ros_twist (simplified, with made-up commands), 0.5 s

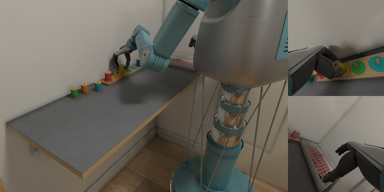R 381 -63 136, 46 -22 -86, 78 -36 51, 90, tips 16 -5 125, 21 99 125, 4 100 125. L 496 331 54, 7 -2 -100, -61 -80 -3, 26, tips 16 -24 125, 21 -66 126, 4 -65 125. Base. Camera -520 757 461, 77 -43 -47, -48 -88 3

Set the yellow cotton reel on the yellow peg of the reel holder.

right_twist: {linear: {x: 0.000, y: 0.000, z: 0.000}, angular: {x: 0.00, y: 0.00, z: 0.00}}
right_gripper: {position: 0.091}
right_thumb: {thumb_x: 0.000, thumb_y: 0.000, thumb_z: 0.000}
right_index: {index_x: 0.000, index_y: 0.000, index_z: 0.000}
right_middle: {middle_x: 0.000, middle_y: 0.000, middle_z: 0.000}
left_twist: {linear: {x: -0.001, y: 0.000, z: -0.009}, angular: {x: 0.00, y: 0.00, z: 0.00}}
left_gripper: {position: 0.012}
left_thumb: {thumb_x: -0.003, thumb_y: 0.000, thumb_z: -0.001}
left_index: {index_x: 0.000, index_y: 0.000, index_z: 0.000}
left_middle: {middle_x: 0.000, middle_y: 0.000, middle_z: 0.000}
cmd_vel: {linear: {x: 0.000, y: 0.000}, angular: {z: 0.000}}
